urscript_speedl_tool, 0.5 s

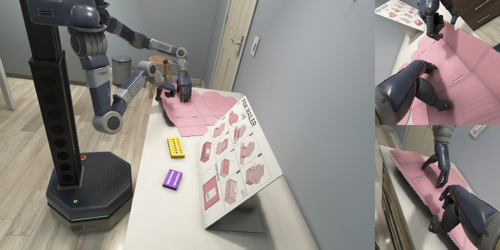R -29 608 1098, 7 100 5, 77 -9 63, 29, tips 17 17 107, 16 77 107, 6 43 74, -10 40 66, -22 39 60. L 52 645 1238, 2 100 -1, -25 2 97, 96, tips 16 10 122, 21 -106 124, 1 -109 125, -13 -107 122, -28 -104 102. Base. Camera 660, 8 56 82, 99 -15 0

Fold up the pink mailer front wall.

speedl(in_tool([-0.076, 0.065, 0.003, 0.04, 0.00, 0.00]), a=5) # right
rq_move(188) # right
set_thumb([-0.004, 0.001, 0.000]) # right
set_index([0.000, 0.000, 0.000]) # right
set_middle([0.000, 0.000, 0.000]) # right
set_ring([0.000, 0.000, 0.000]) # right
set_little([0.000, 0.000, 0.000]) # right
speedl(in_tool([-0.001, 0.000, 0.001, 0.00, 0.00, 0.00]), a=5) # left
rq_move(0) # left
set_thumb([0.000, 0.000, 0.000]) # left
set_index([0.000, 0.000, 0.000]) # left
set_middle([0.003, 0.007, 0.002]) # left
set_ring([0.000, 0.000, 0.000]) # left
set_little([0.000, 0.000, 0.000]) # left
set_base([0.000, 0.000, 0.000])
